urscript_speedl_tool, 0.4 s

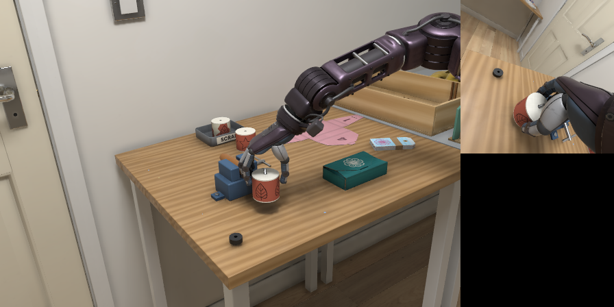R 44 402 753, 0 100 0, -99 0 10, 54, tips 12 6 104, 18 73 105, 3 73 106, -11 67 103, -24 68 92. Base. Camera 476, -3 41 91, 100 7 0

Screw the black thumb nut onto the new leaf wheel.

speedl(in_tool([0.015, 0.007, -0.092, 0.00, 0.00, -0.01]), a=5)
rq_move(53)
set_thumb([-0.001, -0.004, 0.000])
set_index([0.000, 0.005, 0.000])
set_middle([0.000, 0.002, 0.000])
set_ring([0.000, 0.012, 0.000])
set_little([0.000, 0.015, -0.002])
set_base([0.000, 0.000, 0.000])
